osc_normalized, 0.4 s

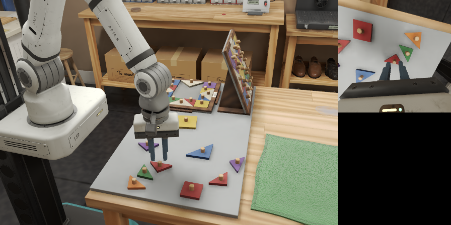R 489 -123 956, 0 0 -100, -94 -33 0, 22. Base. Camera 752 -755 1504, -29 80 -52, 95 31 -5

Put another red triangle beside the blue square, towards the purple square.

[0.001, 0.000, -0.025, 0.000, 0.000, 0.000, 0.61, 0.000, 0.000, 0.000]
